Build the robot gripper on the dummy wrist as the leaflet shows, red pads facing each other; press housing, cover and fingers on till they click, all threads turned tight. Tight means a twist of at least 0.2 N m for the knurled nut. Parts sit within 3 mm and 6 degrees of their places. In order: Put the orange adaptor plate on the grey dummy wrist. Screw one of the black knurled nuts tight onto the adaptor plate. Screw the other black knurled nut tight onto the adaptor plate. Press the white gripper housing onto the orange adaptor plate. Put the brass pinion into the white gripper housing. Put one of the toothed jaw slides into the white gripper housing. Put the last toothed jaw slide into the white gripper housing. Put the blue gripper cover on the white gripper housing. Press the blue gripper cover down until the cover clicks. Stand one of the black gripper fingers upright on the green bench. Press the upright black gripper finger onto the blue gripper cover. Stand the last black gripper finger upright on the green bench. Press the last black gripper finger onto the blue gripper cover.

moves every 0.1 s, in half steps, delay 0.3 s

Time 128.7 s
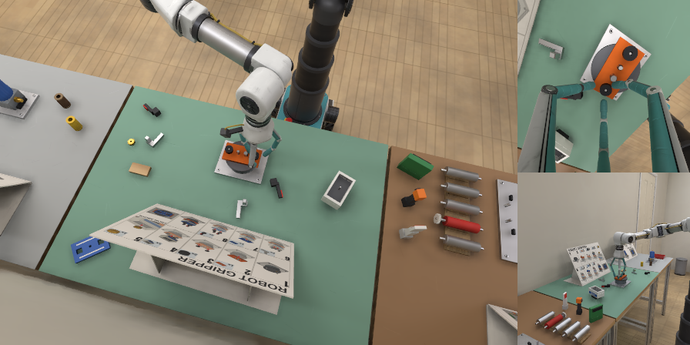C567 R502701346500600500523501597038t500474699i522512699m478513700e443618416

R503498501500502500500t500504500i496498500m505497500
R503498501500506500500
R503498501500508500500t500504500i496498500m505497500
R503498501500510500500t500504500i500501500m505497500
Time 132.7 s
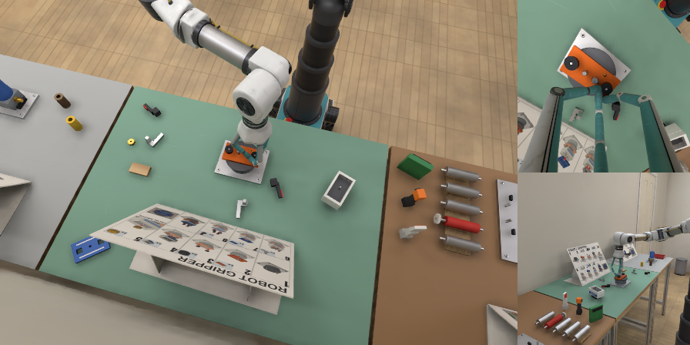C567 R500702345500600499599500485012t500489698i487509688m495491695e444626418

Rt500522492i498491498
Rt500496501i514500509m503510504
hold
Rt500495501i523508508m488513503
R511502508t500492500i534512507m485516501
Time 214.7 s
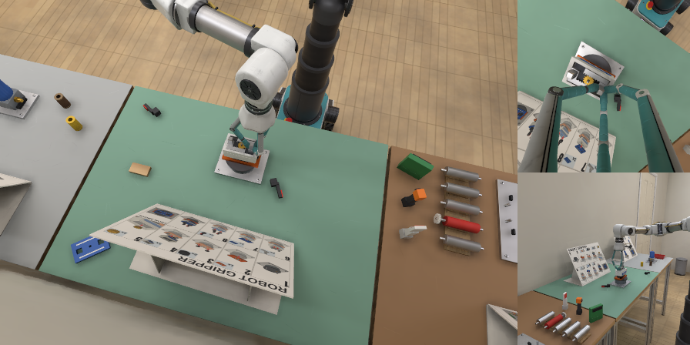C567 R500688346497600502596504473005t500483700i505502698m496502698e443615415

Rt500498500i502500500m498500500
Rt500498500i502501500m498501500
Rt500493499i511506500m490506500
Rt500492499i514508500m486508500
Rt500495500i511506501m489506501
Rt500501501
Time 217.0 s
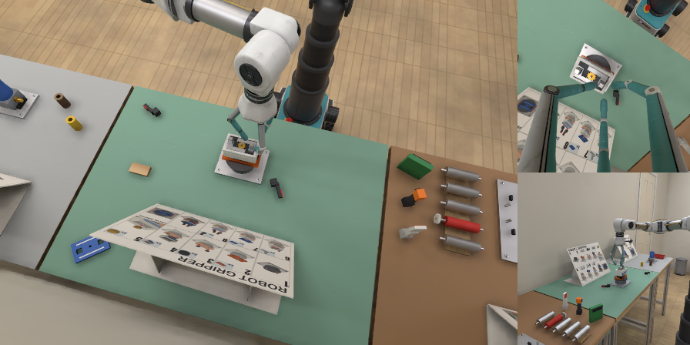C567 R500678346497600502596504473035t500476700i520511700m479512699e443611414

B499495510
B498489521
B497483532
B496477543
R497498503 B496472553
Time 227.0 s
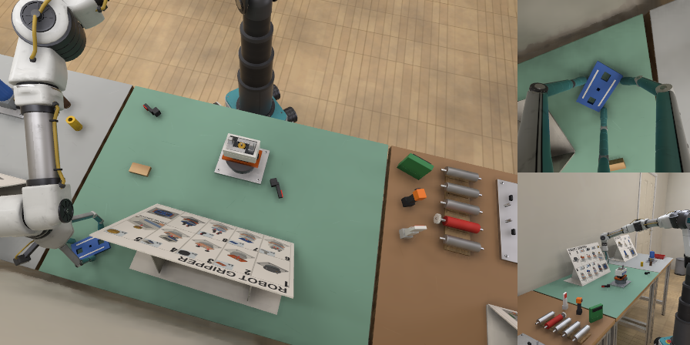C567 R384717285500600500456500590074t500456700i536522699m463522699e401611371

Rt500514498i492491498
Ri493491498m508490498
Ri494490498m507490498
hold
Ri494489499m506488499
R502498505
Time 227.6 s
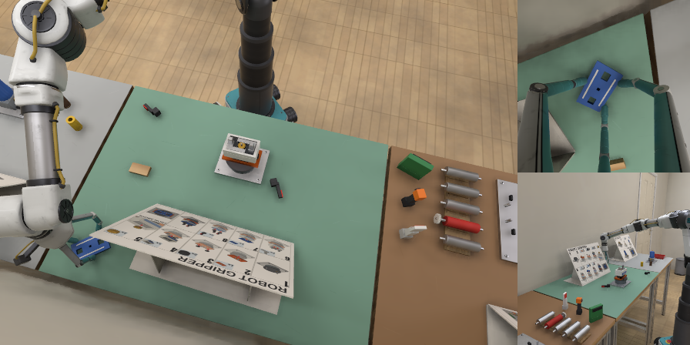C567 R384717285500600500456500590066t500456699i530520698m468521699e402611371

R502486505
R503468508i495489498m505488498
R508438518500494500500
R516414536500484500500i496489498m505489498
R530398564500466500500
R547396592500450500500
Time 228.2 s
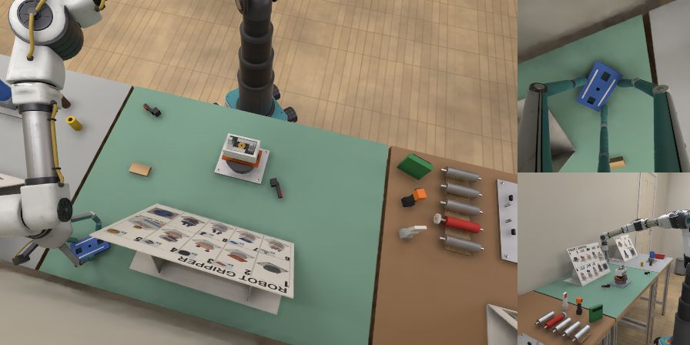C567 R385714286500600500455500589066t500456699i530519699m467519699e399609373

R564402614500434500500i497489499m504489499
R578412626501424498500
R594424631501416498500
R603432630503410499500e456462583
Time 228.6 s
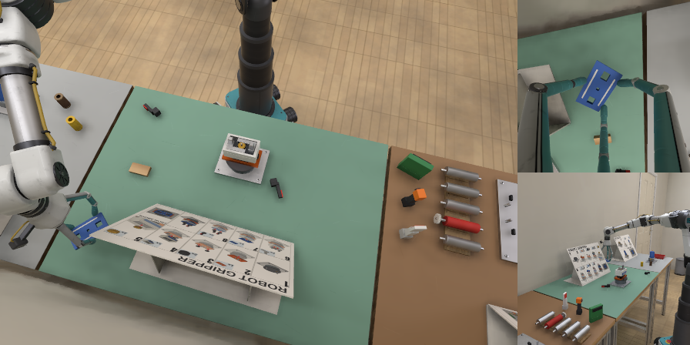C567 R391698298499600499435500576066t500455699i531519699m467519699e384598388

R614440624503406499500e469472567
R623448617503404499500e476484553
R634454606503402499500
R644460597503402499500
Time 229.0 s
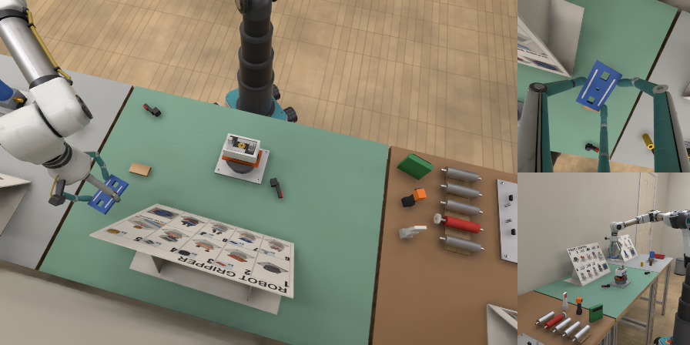C567 R406686319499600499407500536067t500455699i531519699m467519699e375590404

R651466585503402499500
R658470574503402499500
R662474563503404499500
R667478552503406499500
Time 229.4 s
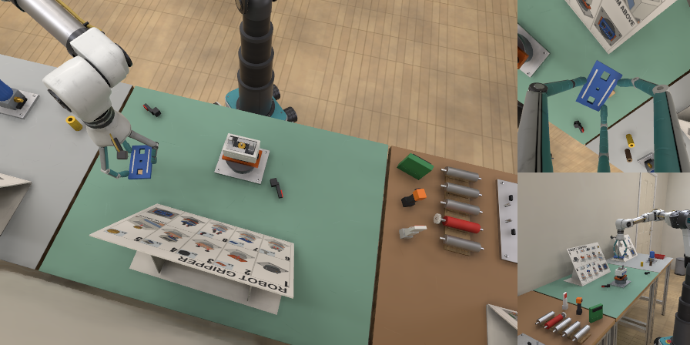C567 R429680335499600499402499482067t500455699i531519699m467519699e374588407

R669484540503410499500
R669490529503412499500
R662494520503420499500
R650500513500428500500e588544395
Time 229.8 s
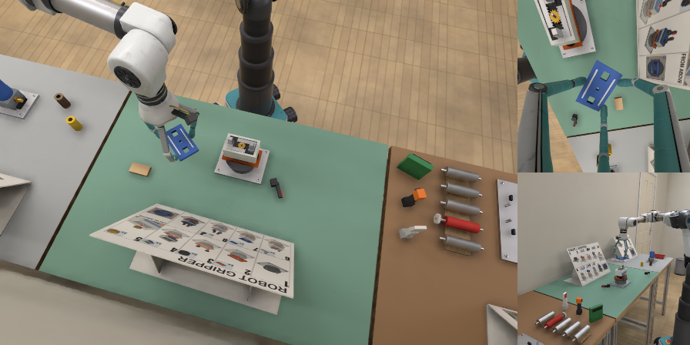C567 R456676344500600500425499434067t500455699i531519699m467519699e380593394

R626506508501440498500
R602512504501452498500
R572516503501468498500
R547518502498480499500
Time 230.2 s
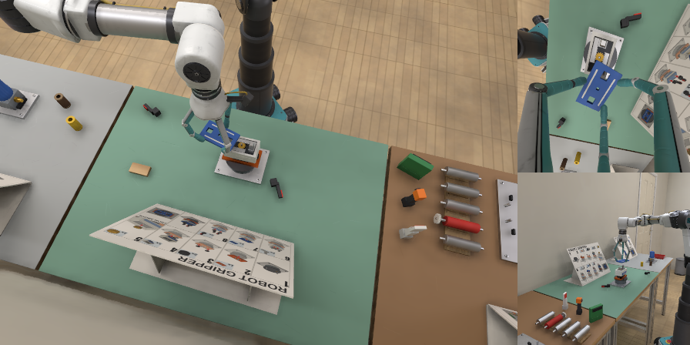C567 R481676346500600500460500408067t500455699i531519699m467519699e395601376

R525514502498490499500
hold
hold
hold
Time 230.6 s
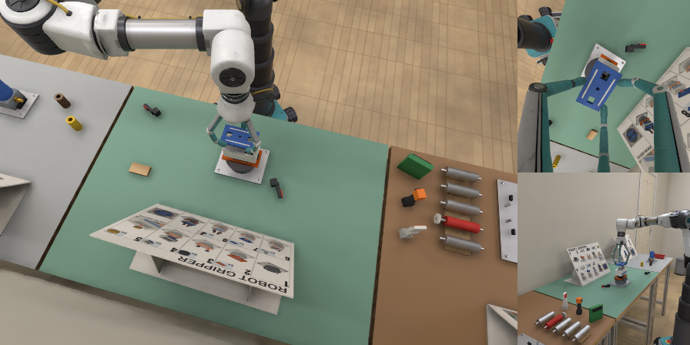C567 R491679346500600500474500403067t500455699i531519699m467519699e402605369

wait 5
R499498504
R497502503500502500500
R497504503498506499500
R496508500497508501500
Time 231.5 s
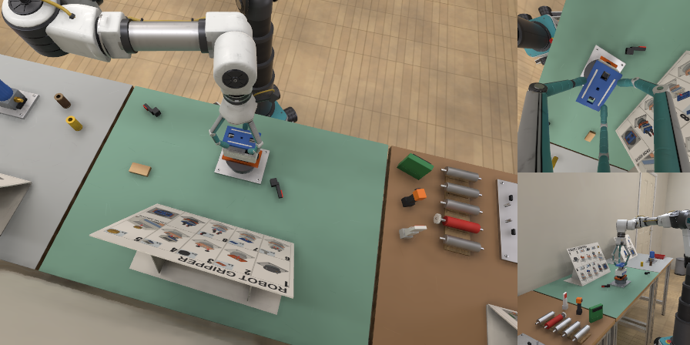C567 R491680346500600500475500403067t500455699i531519699m467519699e403605369

R497508501
R499510502497504501500
R501510503
R500512504
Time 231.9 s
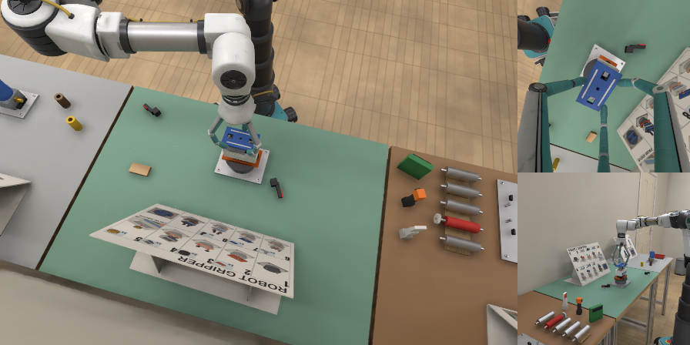C567 R490681346500600499472499404067t500455699i531519699m467519699e402605370

R500512504
R501512503500496500500
R504510501
R504510501500494500500
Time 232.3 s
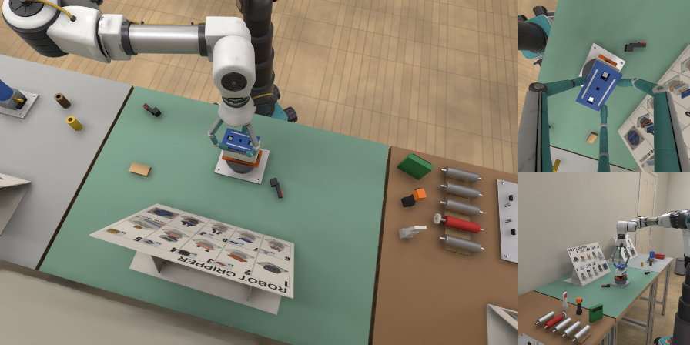C567 R490684346500600499471499404067t500455699i531519699m467519699e402606370

R503510503
R501512503500496500500
R500512504
R500514504
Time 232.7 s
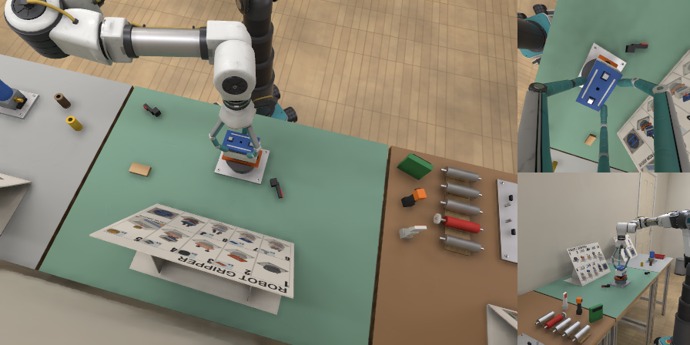C567 R490686346500600499474499404067t500455699i531519699m467519699e402607370

R500512504
R501512503
R501496503
hold
